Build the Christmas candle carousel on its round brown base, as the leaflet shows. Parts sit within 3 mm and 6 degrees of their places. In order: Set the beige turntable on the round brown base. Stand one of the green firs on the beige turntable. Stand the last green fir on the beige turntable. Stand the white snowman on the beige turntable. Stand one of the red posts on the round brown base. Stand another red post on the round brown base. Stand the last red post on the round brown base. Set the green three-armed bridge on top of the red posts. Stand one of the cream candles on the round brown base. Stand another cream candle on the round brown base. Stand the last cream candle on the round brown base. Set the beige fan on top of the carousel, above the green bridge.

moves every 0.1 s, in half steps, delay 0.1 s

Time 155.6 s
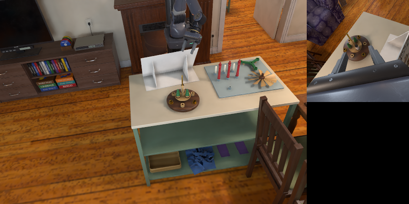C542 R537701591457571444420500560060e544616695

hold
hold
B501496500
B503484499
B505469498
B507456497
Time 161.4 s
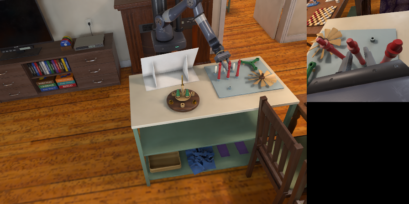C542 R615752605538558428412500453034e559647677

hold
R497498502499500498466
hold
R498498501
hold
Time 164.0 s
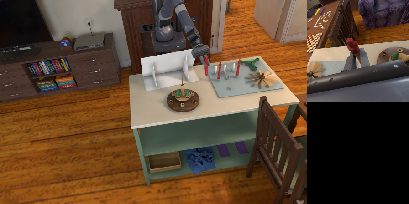C542 R566715567530557423406503465015e524627672

R479494487500494500500
R477496488500492500500
R479496487500492500500
R479496487502494499500
R476496486503492501500
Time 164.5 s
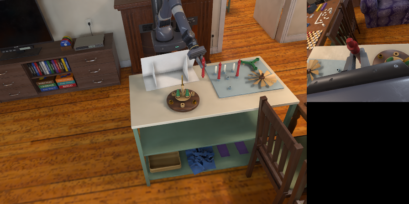C542 R561714563535558426409503459015e520628670

R456496470504484503500
R432496451504474503500
R416500439501466502500
R415506437496464500500
R420520442493464499500
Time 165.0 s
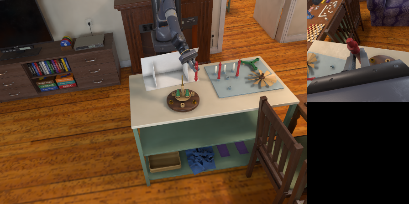C542 R545714550549560437420503440015e507637658

R423532444493464499500
R433554453493468499500
R447574466493472499500
R468582479496478500500
R484578491500486500500
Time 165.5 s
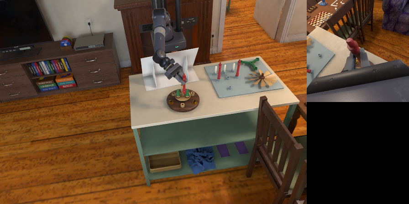C542 R528726538565557450440499420015e495659645

R494562497
R497542499
R499520503502500499500
hold
hold
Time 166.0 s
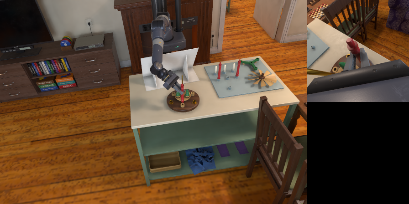C542 R526741536569557455445500416015e493673640

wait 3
R501496502
hold
R502498503
hold
hold
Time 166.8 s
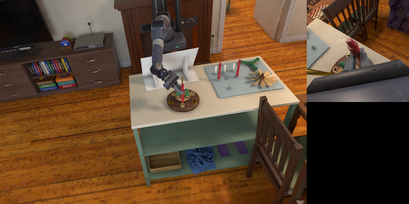C542 R526741536569557455445500416015e493673640

R498502501
R497508499
R497512499
R498512501
R499510503
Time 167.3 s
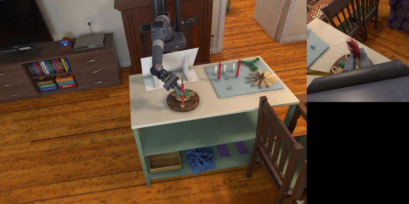C542 R526743536569557455445500416015e493675639

R499512503
R499512503
R499514503
R499514503
R498512501
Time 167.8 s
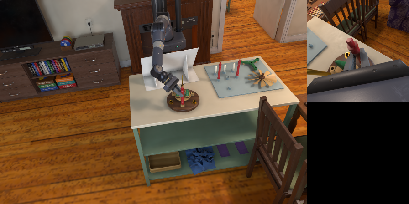C542 R526747536569557455445500416015e493677639

hold
R501502502
hold
hold
R501502502500500500511
hold
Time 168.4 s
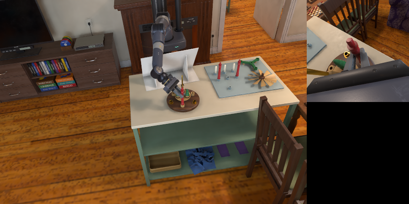C542 R526748536569557455445500416015e493678639

hold
R499496503498500501500
R496492505
R490486508
R480474513
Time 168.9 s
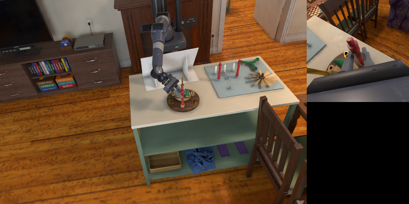C542 R525748537568557455445500416026e493678639

R469460522
R460446531
R458430539
R466416546
R482408551
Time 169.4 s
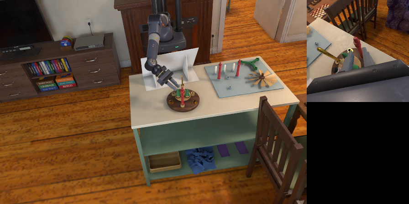C542 R516734544568557455445500417026e488664644

R503408555
R524414560
R544422563
R561434565
R573448565
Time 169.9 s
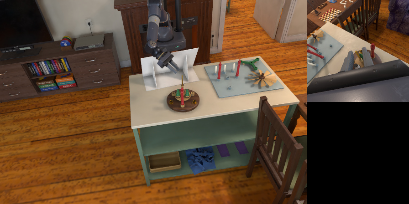C542 R521712559568557455445500417026e491639658

R581464563503496501500
R586476564505494504500
R590488564504492507500
R592496563504490507530
R593504561504490507500
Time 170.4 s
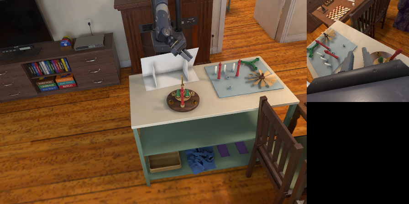C542 R544705577568561459449500414026e502625671

R592512559504490507500
R595518560505488509500
R593522556505488509500
R593526556504490507500
R589530554504492507500
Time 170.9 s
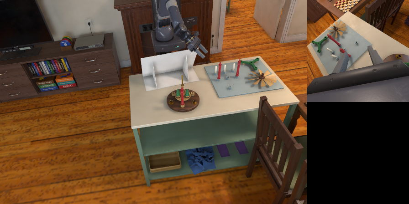C542 R570709592567567468458500409056e513621677

R587534550503492505500
R589540549502494503500
R589542545
R587546541
R589550540
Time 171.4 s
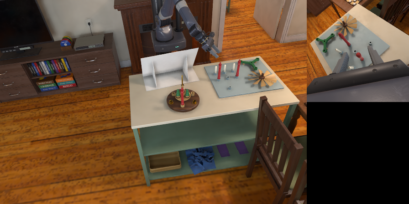C542 R595720605565571473462500408056e525623678

R586554535
R585558530
R580560520
R569556510
R552546503
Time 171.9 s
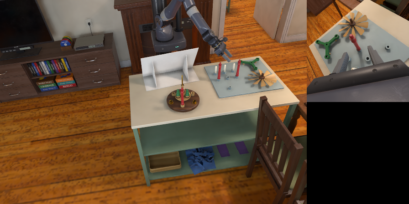C542 R618736612565571473462500407056e542633675

R536534498
R516516496
R506504499
hold
hold
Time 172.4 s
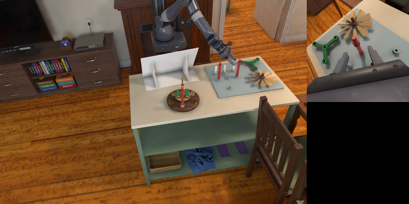C542 R625743612565571473462500408056e548641673

hold
hold
R497498502
R496498500
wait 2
R497498502
hold
R500500500
R510510497
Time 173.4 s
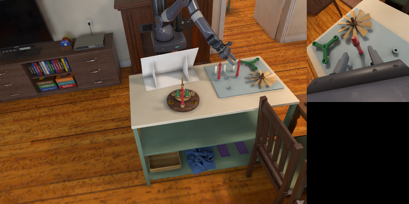C542 R625743612565571473462500408056e548641672

R519524494
R523528492
R522526490
R520522491
R518518495500500500478
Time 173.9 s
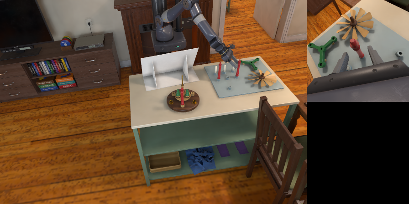C542 R630749609565571473462500407056e552647670

R511512496
R508508498
hold
hold
R498496501500500500466
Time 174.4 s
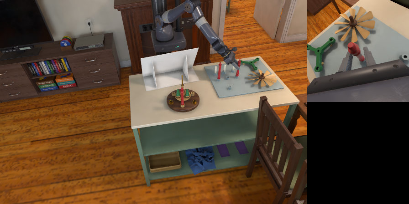C542 R634753608565571473462500407034e555651669

hold
hold
hold
hold
hold
R497490502
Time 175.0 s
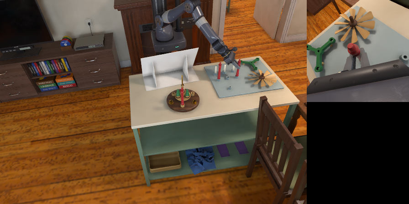C542 R634753608565571473462500407015e555651669

R497476502
R498458501
R496444500
R475440491
R452444479
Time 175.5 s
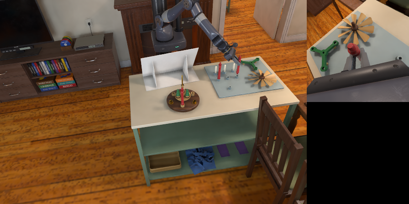C542 R633743608565571473462499407015e553647671

R429462466
R413478459500504500500
R404488455500510500500
R404492455500514500500
R402494451500518500500
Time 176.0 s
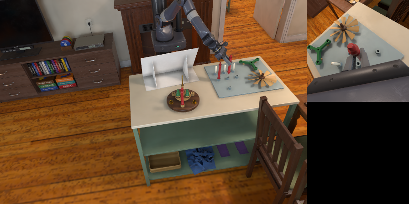C542 R612736597564571470458500409015e541639669

R402496451500520500500
R399494451500524500500
R403494453500524500500
R400496452500526500500
R400500452500526500500
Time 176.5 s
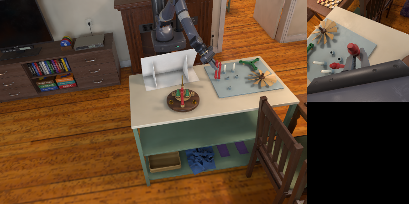C542 R585735583557571458440500420015e529635666

R403500453500524500500
R403500453498520501500
R402502451498518501500
R407504456500516500500
R411510460500510500500
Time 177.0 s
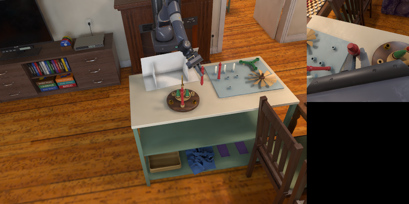C542 R559736570547571447425500434015e518636662

R427516467500504500500
R451522477
R474522489
R489512497
hold
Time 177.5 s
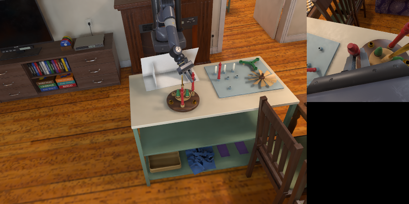C542 R545741563545571446423500436015e511641656

hold
hold
hold
R502498503
hold
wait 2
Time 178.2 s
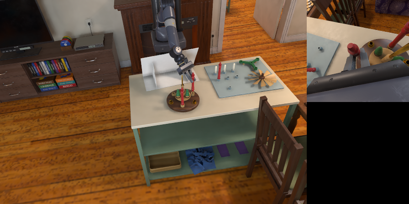C542 R545741563545571446423500436015e511641656

R498504501
R497512502
R497516502
R498514501
R498512501
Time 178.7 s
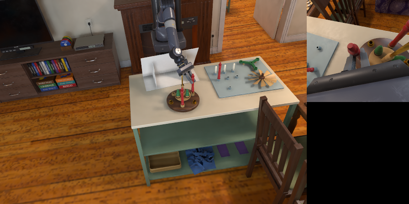C542 R545744563545571446423500436015e511642655

R499512503
R499512503
R498514501
R498514501
R499512503
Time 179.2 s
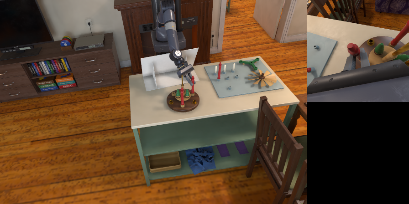C542 R545748563545571446423500436015e511645653

R499506503
hold
hold
R499502503
R499500503501500502511
R499498503
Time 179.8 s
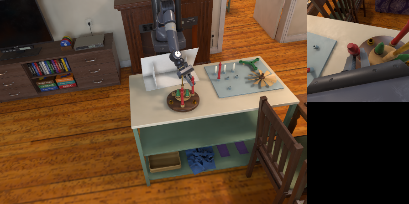C542 R545749563545571446423500436016e511645653

R499496503500500500500
hold
hold
R496488505
R493476508
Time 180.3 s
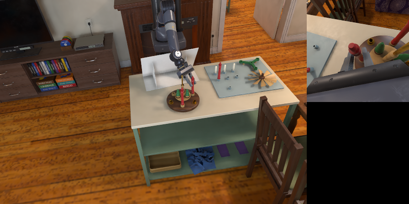C542 R545748563545571446423500436026e511645653

R489458513
R486442517
R486422524497502499500
R486408528493502499500
R492400532490500499500
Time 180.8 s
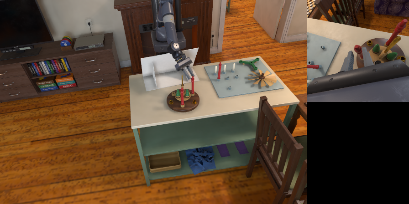C542 R542733567545570444422499437026e509636660

R499396535487498498500
R509398541487498498500
R521400546488496500500
R530404550490496499500
R537412555489500497500
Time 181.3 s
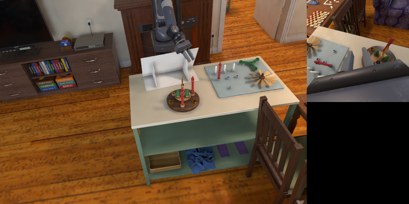C542 R544706578547563438424493436026e508619679

R546422559491510496500
R554434564493518492530
R562452566493522488500
R566468566493524483500
R562490557497522486500
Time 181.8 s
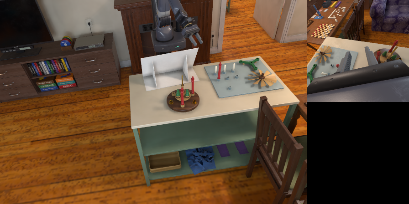C542 R559688595541554427415494447044e510609702

R550508545500518488500
R544514538499514489500
R548530542498512488500
R556550547499512487500
R559572545504510491500
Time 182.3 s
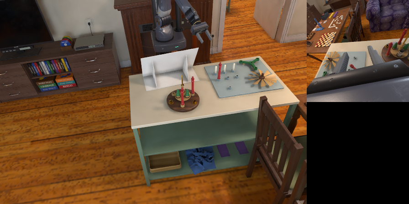C542 R573693607535548420408503461056e515608707

R555586538508504498500
R548592528509498504500
R542602522512494509500
R536604512513492511500
R532606505514494513500
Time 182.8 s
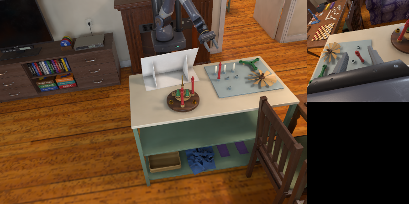C542 R588721616533557425408504462056e535618694

R525596495510496510500
R523588487508498507500
R515564482505500504500
R511542483504500503500
R505520488
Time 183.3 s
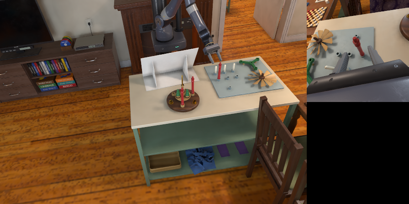C542 R594741613530564429408500461056e545629684

hold
hold
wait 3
R496498500
hold
hold
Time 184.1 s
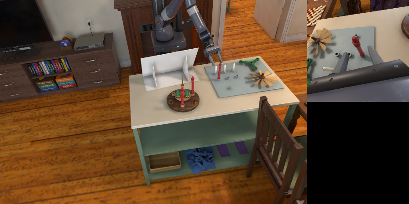C542 R594743612530564430408500461056e547631682

hold
R503514489
R508526477
R510532472
R507526476
R506522478
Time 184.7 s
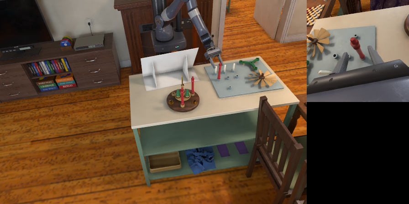C542 R596747607530564430408500461056e549636679

R506518483500500500478
R505514488
R502508492
hold
hold
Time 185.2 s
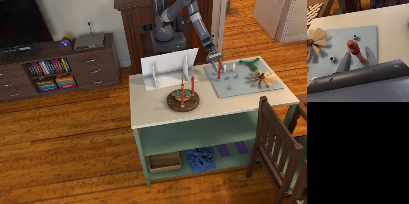C542 R598753603530564430408500461037e551641675

R498498501500500500466
hold
hold
hold
hold
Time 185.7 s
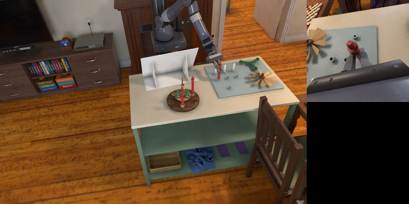C542 R598753603530565430408500461015e551641675

hold
R498488501
R498474501
R498454501
R497440502
R494428501500504500500
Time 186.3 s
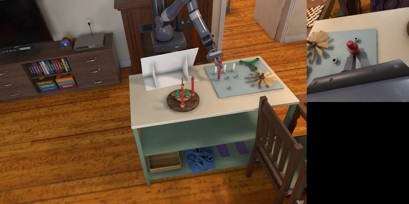C542 R598746602530564430408500461015e549638677

R487420498500510500500
R478416494500514500500
R466416489500518500500
R448416481500526500500
R433420473500532500500
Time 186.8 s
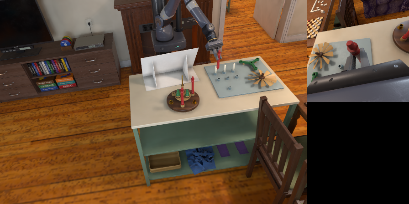C542 R592724600521564426404500473015e541626685

R418432468500534500500
R408446462500536500500
R403464460500538500500
R404480462500538500500
R404494464500538500500
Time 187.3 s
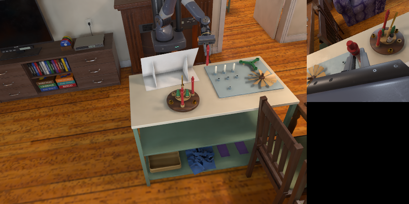C542 R569710590496565424400501505015e532620689

R403506465500540500500
R405514465498540501500
R408520466498538501500
R408528466500538500500
R409536468500538500500
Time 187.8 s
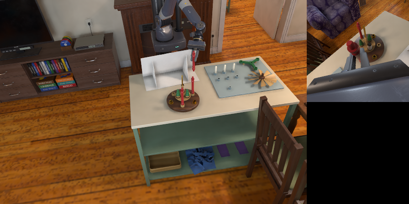C542 R541714579466565431410500544015e529624679

R408544466500538500500
R408550466500536500500
R409558468500534500500
R415564470498532501500
R426566474498526501500
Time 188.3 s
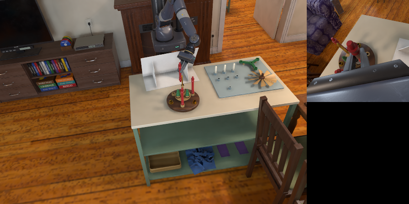C542 R519727571447565445428500569015e527634666

R441562480500518500500
R462550489500512500500
R482534496500506500500
R493516499
hold
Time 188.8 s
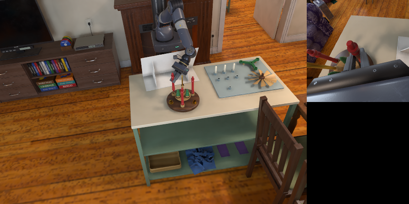C542 R508741567440564452438500578015e524646655

hold
R499498503
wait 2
R498504501
R497510502
R497514502
R497514502
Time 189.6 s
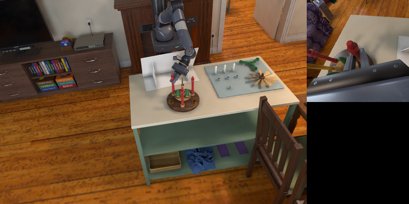C542 R508742567440564452438500578015e524647654

R499512503
R499512503
R499512503
R498514501
R498514501
